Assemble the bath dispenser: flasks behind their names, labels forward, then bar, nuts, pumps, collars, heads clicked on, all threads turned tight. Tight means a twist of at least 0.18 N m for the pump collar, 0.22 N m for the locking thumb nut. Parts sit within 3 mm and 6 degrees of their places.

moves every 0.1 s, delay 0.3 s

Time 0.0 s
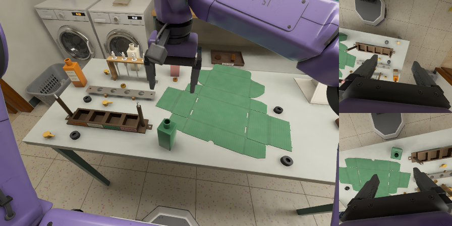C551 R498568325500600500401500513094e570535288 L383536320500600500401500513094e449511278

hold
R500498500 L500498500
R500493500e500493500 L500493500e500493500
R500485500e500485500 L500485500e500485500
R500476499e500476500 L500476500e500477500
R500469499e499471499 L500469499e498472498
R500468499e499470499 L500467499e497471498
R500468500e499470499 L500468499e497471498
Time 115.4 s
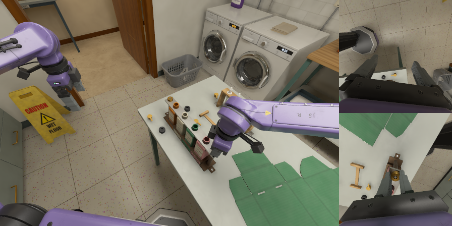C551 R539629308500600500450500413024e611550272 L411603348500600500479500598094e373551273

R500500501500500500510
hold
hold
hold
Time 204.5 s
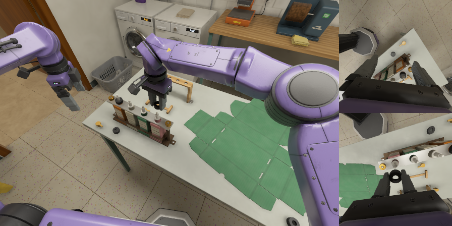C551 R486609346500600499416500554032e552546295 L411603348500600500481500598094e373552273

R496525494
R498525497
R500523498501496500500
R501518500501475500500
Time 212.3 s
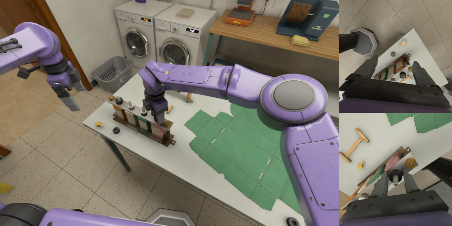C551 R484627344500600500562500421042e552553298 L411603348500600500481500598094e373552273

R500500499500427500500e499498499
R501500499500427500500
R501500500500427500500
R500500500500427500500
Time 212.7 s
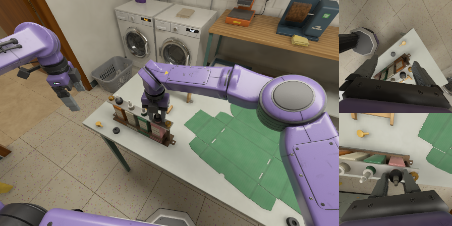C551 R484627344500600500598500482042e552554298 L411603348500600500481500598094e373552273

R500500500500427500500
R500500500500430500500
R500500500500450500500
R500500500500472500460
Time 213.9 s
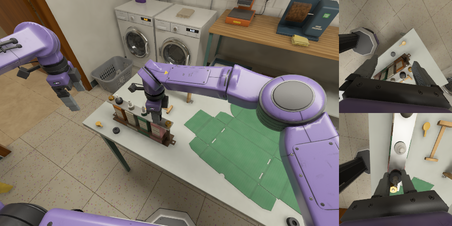C551 R484627344500600500517500599032e552554298 L411603348500600500481500598094e373552273

R500500499500573500500
R500500499500574500500
R500500499500574500500
R500500499500574500500
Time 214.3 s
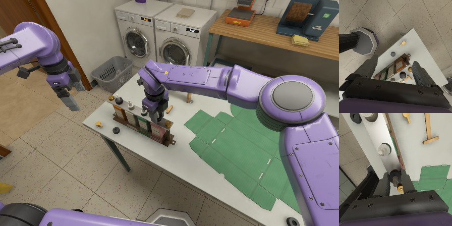C551 R484627344500600500561500579032e552554298 L411603348500600500481500598094e373552273

R500500499500574500500
R500500499500574500500
R500500500499574500500
R500500500499574501500e498498499
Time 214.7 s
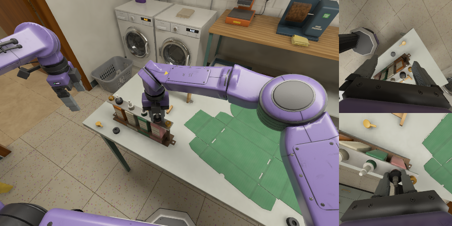C551 R484627344500600500600500497032e552554298 L411603348500600500481500598094e373552273

R500500500499574501500
R500500499500574500500
R500500499500574500500
R500500499500574500500
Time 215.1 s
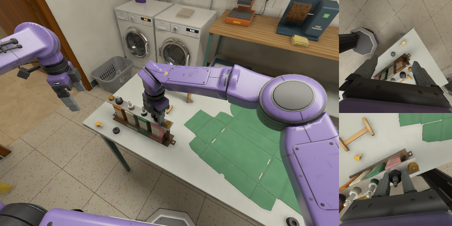C551 R484627344500600500564500423032e552554298 L411603348500600500481500598094e373552273

R500500499500574500500
R500500499499570501500
R500500500499551501500
hold
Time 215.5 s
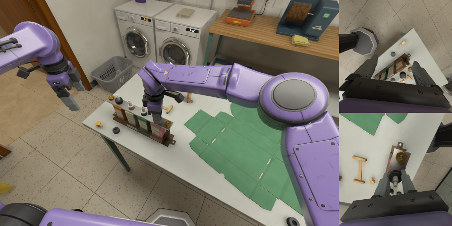C551 R484627344500600501486501401032e551552297 L411602348500600500481500598094e373552273

R500500500500510500500
hold
hold
hold
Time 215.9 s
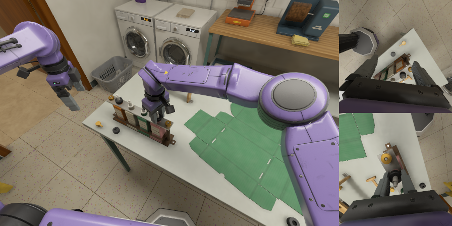C551 R484627344500600500430500429032e551552297 L411603348500600500481500598094e373552273

R500500500500500500510
hold
hold
hold
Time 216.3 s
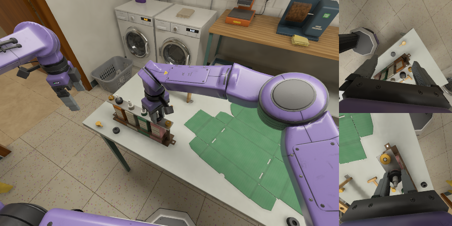C551 R484627344500600500428501430032e551552297 L411603348500600500481500598094e373552273

R500500499500487501500
R500500499500465500500
R500500500500443500500
R500499500500431500500
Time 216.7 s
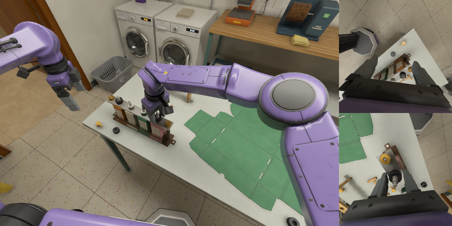C551 R484627344501600500428501430042e551552297 L411603348500600500481500598094e373552273

R500499500500427500500
R500500500500426500500
R501500500500426500500
R501500500500425500500e499499500
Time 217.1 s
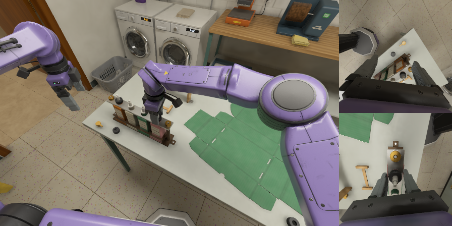C551 R484627344500600500471500404042e551553297 L411603348500600500481500598094e373552273

R500500500500425500500
R500500500500425500500
R500500500500426500500
R500500500500426500500
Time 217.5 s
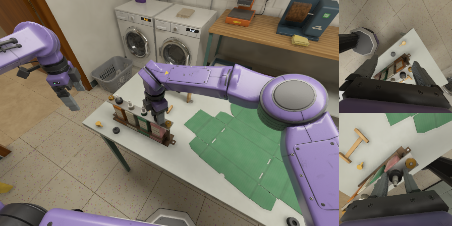C551 R484627344500600500561500421042e552553298 L411603348500600500481500598094e373552273

R500500500500426500500
R500500500500425500500
R500500499500425500500
R500499499500425500500
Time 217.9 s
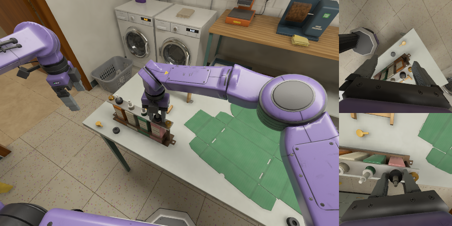C551 R484627344500600500600500493042e552554298 L411603348500600500481500598094e373552273

R500499499500426501500
R500499500500426501500
R501500500500438501500
R501500500500460500500
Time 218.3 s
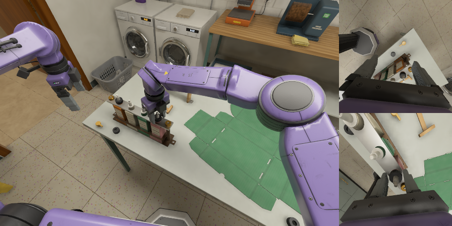C551 R484627344500600500571500570042e552554298 L411603348500600500481500598094e373552273

R501500500500482500460
R500500500500495500460
R500500500500500500466
hold
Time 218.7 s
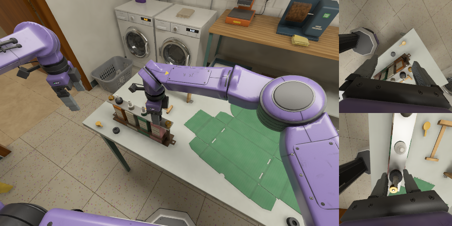C551 R484627343500600500517500599042e552555298 L411603348500600500481500598094e373552273

R500500500500513500500
R500500500500534500500e499497499
R500501500500555500500
R500501500500567500500
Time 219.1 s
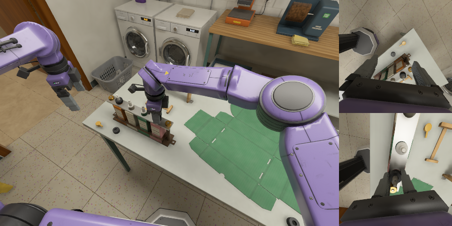C551 R484627343500600499513501599032e552555298 L411603348500600500481500598094e373552273

R500500500500571500500
R500500500500572499500
R500500500500572499500
R500501500500572499500
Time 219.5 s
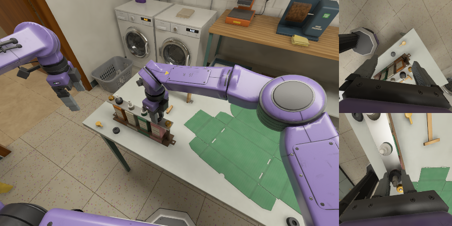C551 R484627344500600500566501575032e552554298 L411603348500600500481500598094e373552273

R500501499500572500500
R500501499500573500500e498497499
R500501499500573500500
R500501499499573500500
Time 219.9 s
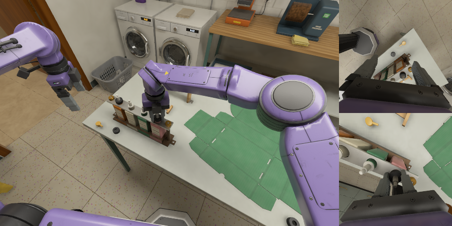C551 R484627344500600500600500503032e552554298 L411603348500600500481500598094e373552273

R500500499499572500500
R500500499499572500500
R500500499499572500500
R500500499499573500500
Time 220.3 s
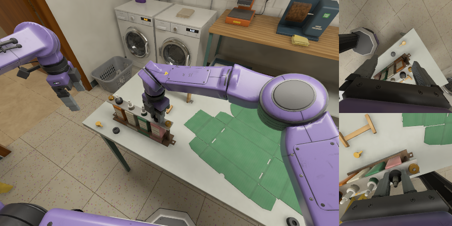C551 R484627344500600501577501436032e552553297 L411603348500600500481500598094e373552273

R500500499499560501500
R500500499499538501500
R500500499499518501500
hold
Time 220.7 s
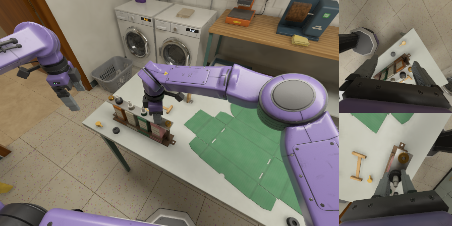C551 R484627344501600501496501400032e551553297 L411603348500600500481500598094e373552273

hold
hold
R500500499500502500512 L513501501500495500500
R500498499 L527505503500488500500
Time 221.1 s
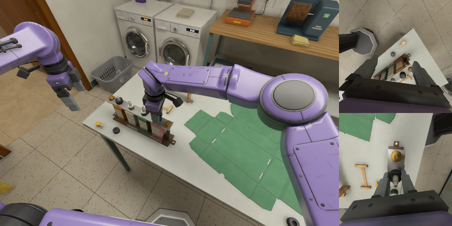C551 R484627344500600500475500403032e552553297 L411603348500600500481500598094e373552273

R500489500 L541521504500477500500
R502476501500501500511 L546540505500469500500
R506461500500499500500 L538562504500464500500e516496525
R514452498500496500539 L525576503501464500500e512506524
R531451494500489500500 L513583501501466500500e509514523
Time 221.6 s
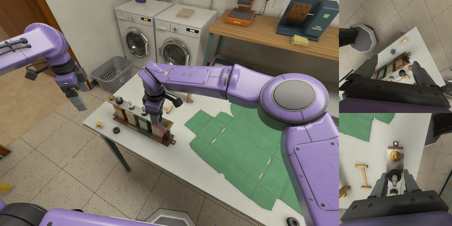C551 R484627343500600500473500404044e552553297 L418604349500600500471500596094e376548276

R550456491500482500500 L507582500501468500500
R567465488499477500500 L506568499501474499500
R576473487499474500500e565476476 L506551499501480499500
R581484485499474499500 L504530500
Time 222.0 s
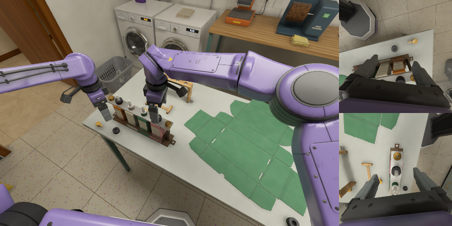C551 R486615343500600500475500403094e556545295 L427623350499600499439500579094e381548284

R582492484500474499500 L501515500501494500500
R581498484500474499500
R582500485499474499500
R583501485499474499500
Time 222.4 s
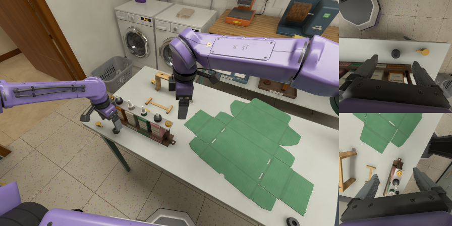C551 R510603339499600501504501400094e576537288 L429646350500600500418500558094e384551290

R583501485499474499500
R583501485500474499500
R582501485500474499500
R582501484499474499500
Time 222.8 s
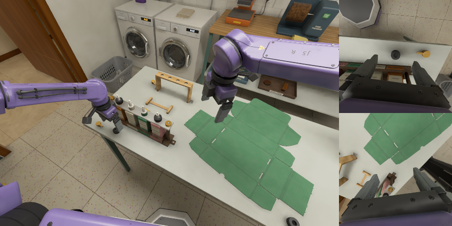C551 R537602334500600501533501406094e597537276 L429647350500600500417500556094e385552291

R583501485499474499500
R583501485499475499500
R583501485499475499500
R580501485500475499500
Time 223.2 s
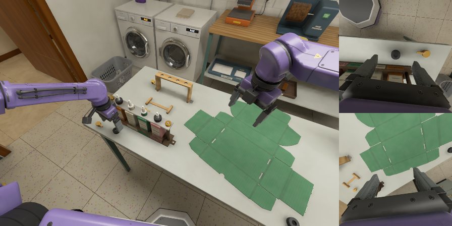C551 R561602330500600501556501417094e613540261 L429647350500600500417500556094e385552291

R576501486500476499500
R563501488500480499500
R548501491499485499500
R529501495499491499500
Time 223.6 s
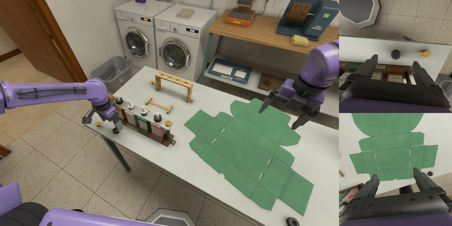C551 R590602325499600500579501439094e622547247 L429647350500600500417500556094e385552291

hold
hold
hold
hold
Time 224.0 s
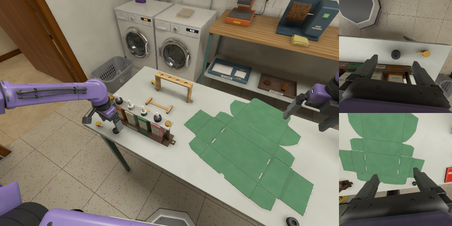C551 R608602322499600500589501455094e626551239 L429647350500600500417499556094e385552291

hold
hold
hold
hold
L501500500
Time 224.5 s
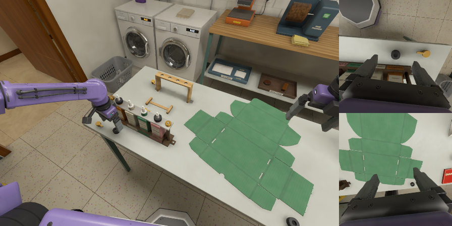C551 R609603321500600500590500456094e626551239 L429647350500600500417500556094e385552291

hold
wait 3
L499509501500500500469
L499519501500500500460
L499530501500500499475e504514510
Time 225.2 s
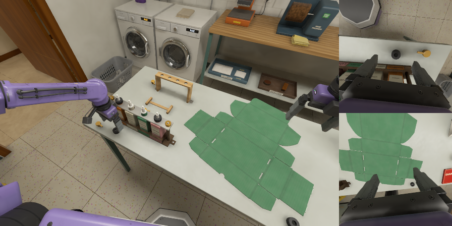C551 R609603321500600500590500456094e626551239 L429647350500600500417499556094e385552291

L500536501e505517512
L499534501e505516511
L500529500500500500500e505513510
L500518499e503508506
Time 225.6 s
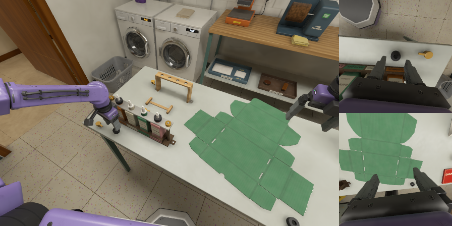C551 R609603321500600500590500456094e626551239 L429651350499600500417499556051e386553293

Le502503503
hold
L500500500500500500460
L500500500500500500460
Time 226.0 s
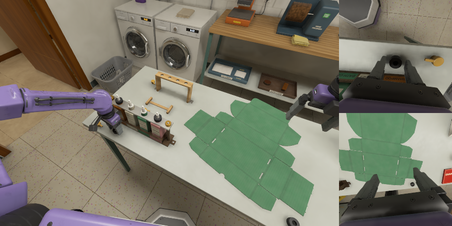C551 R609602321500600500590500456094e626551239 L429661350500600500417500556051e388558296

L499500500500500500464
hold
hold
L500500500
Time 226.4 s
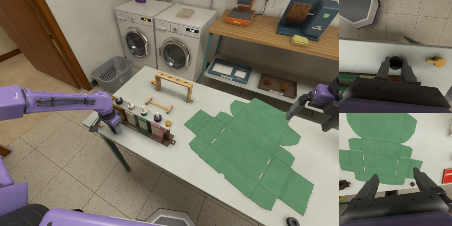C551 R609603321500600500590500456094e626551239 L429663350500600500417500556032e388558297

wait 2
L500488500500499500500
L501474500500496500500
L502453501500484500500e494479486
L504437502500470500500e495471482
L505422503500458500500e499464480
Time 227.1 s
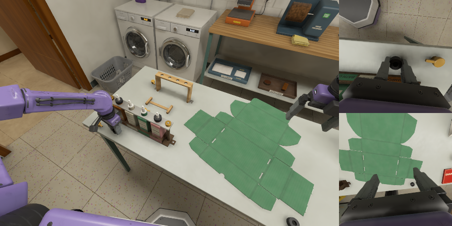C551 R609603321500600500590500456094e626551239 L429661350500600500417500556033e388558296

L507415503500451500500
L512413506499447500500
L521417510499443500500e529450490
L536430518499441500500e546454503
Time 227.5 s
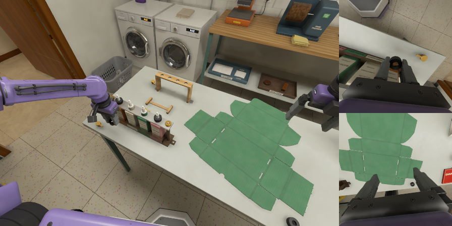C551 R609603321500600500590500456094e626551239 L430641351500600501403500526033e386549291

L549448525500442500500e558462514
L551469526500452500500e558474519
L545486523500465500500e548486518
L528495514500480499500
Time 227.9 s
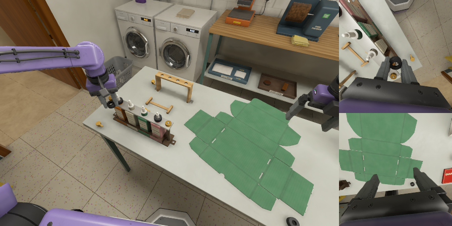C551 R609602321500600500590500456094e626551240 L438615355500600500407500463033e394534287

L513499507501490499500
hold
hold
hold
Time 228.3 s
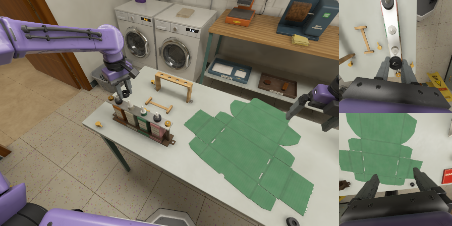C551 R609603321500600500590500456094e625551239 L450609361499600499427499431033e410527293

hold
L503508497
L504516495
L504524494
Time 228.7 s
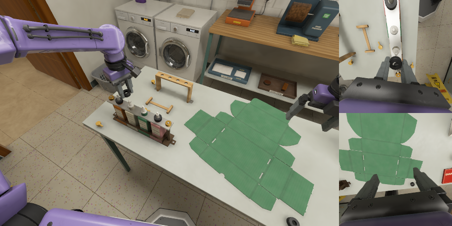C551 R609602321500600500590500456094e626551239 L452609362500600500430501429033e412527293

L503526496
L501525498
L500522500500496500500
L500518499499475500500e509500505
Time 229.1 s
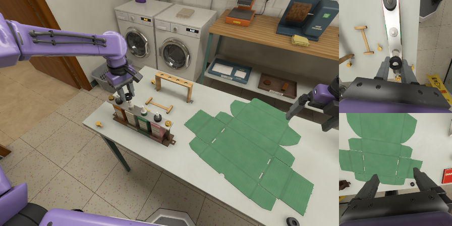C551 R609602321500600500590500456094e626551239 L453614361500600500430500429033e412527294

L500512499500455500500e517494502
L500506500500457500500
hold
L500500500500490500500
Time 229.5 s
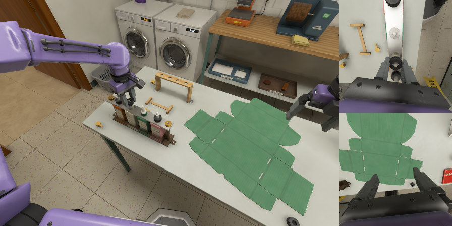C551 R609603321500600500590500456094e626551239 L453622360500600500440500420033e414529296

hold
hold
hold
L500502500
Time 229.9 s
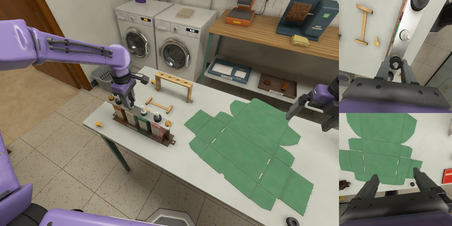C551 R609603321500600500590500456094e626551239 L453623361500600500467500405033e417527296

L500504500500497500500
L500506499500476500500
L499507499500452500500e522492498
L499506499500432500500e531488497
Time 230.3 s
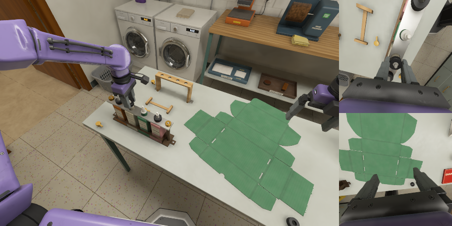C551 R609603321500600500590500456094e626551239 L453623360500600500468500405033e418527296

L500504499500428500500e541487495
L500502500501447500500e536489495
L500500501501471501500
hold
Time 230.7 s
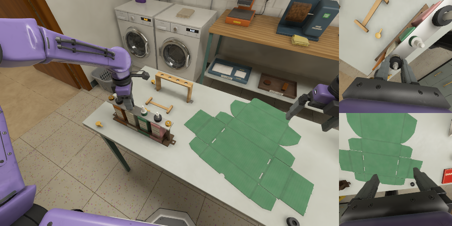C551 R609602321500600500590500456094e626551239 L453625360500600500520499402033e423525296

L499500500500498500500
hold
L500500500
hold
